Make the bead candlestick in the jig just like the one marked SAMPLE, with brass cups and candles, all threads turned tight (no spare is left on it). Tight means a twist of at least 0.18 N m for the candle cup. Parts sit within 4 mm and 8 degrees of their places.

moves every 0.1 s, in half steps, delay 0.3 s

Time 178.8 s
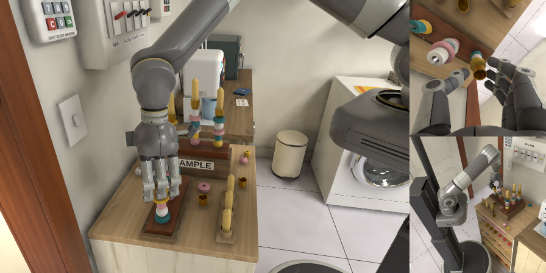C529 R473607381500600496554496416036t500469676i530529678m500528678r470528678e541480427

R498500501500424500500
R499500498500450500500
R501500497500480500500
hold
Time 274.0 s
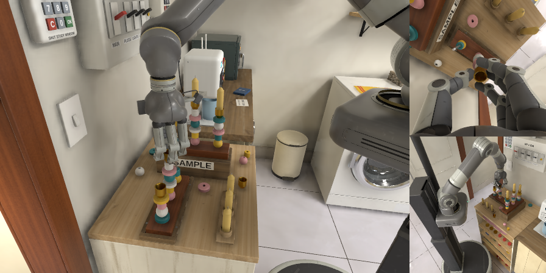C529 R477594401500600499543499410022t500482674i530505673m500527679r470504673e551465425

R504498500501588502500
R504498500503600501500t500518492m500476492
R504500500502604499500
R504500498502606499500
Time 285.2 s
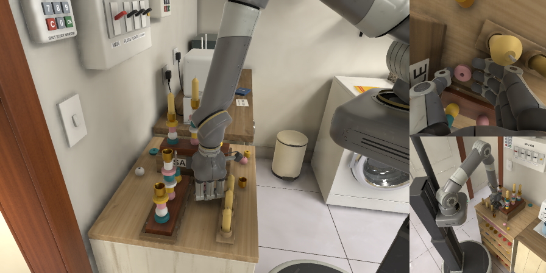C529 R504639411497599513519513403041t500435678i530497667m500499670r470496667e537477409

Rt500507500
Rt500507500
hold
Rt500506499
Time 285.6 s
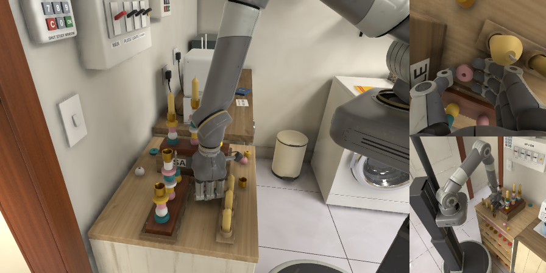C529 R504639411497599513519514403036t500440677i530497667m500500670r470496667e537477408

hold
hold
Rt500506499
R502500499t500507499
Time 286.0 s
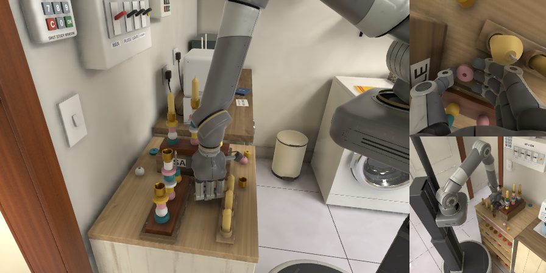C529 R504639411497599513519514403035t500442676i530497667m500500670r470496667e537477409

R502498499t500508499
R500494500
R500492500
R500488500t500501500
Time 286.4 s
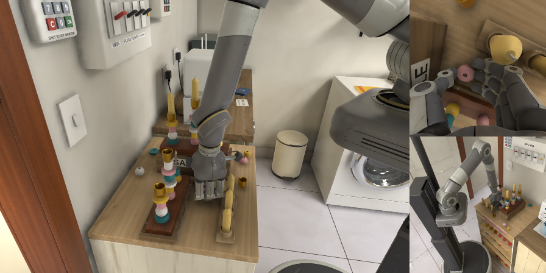C529 R504639411497599513519514403035t500444676i530497667m500502671r470496667e538477409

R496464497497496499500t500500501
R492436493495490498500
R484414495494482497500m500499499
R477400499491474496500t500503501m500500501
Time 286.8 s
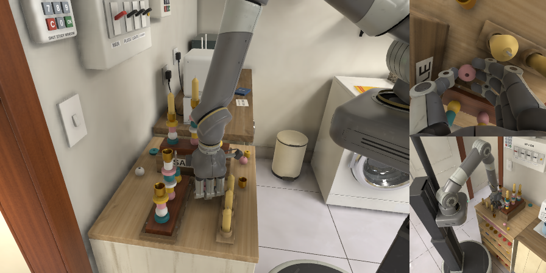C529 R503634411497599512521513403037t500445676i530497667m500505673r470496667e540474411

R473398510488468495500t500504501m500501501
R472398520491464496500
R469404523494456497500
R463412520496446497500
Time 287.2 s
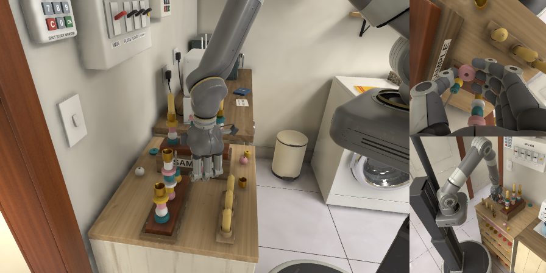C529 R499613411498600506539506408038t500445677i530497667m500506674r470496667e553463425

R460428515499444498500
R462444509500448500500
R473468505501464502500
R484486504501478502500
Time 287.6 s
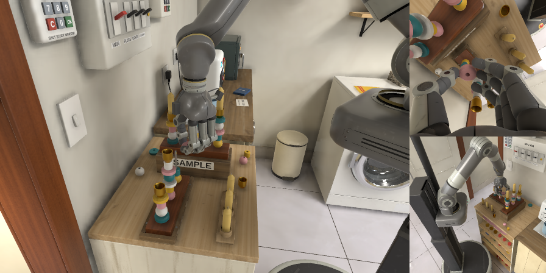C529 R491594415498600503571504429037t500446677i530497667m500507674r470496667e563458432

R491496500
R496500500
hold
hold
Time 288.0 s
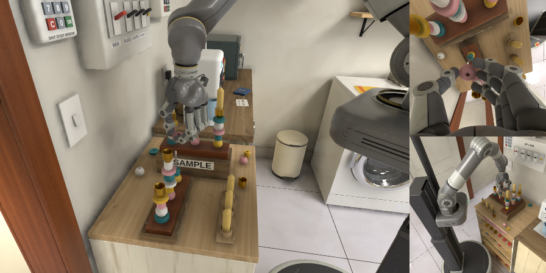C529 R487590416496600503583504444037t500446677i530497667m500507674r470496667e564458434

hold
hold
R500500500500498500500
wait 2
R500510500
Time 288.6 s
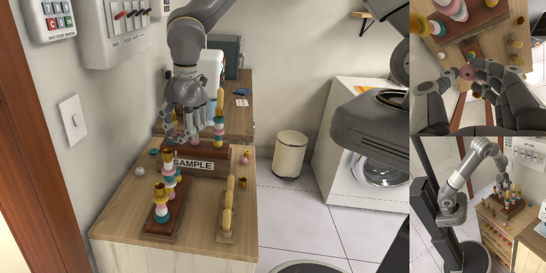C529 R487590416496600503583505445037t500446677i530497667m500507674r470496667e563458434

R496522502498500501500
R491532505494500501500
R489538508491500500500
R492534506
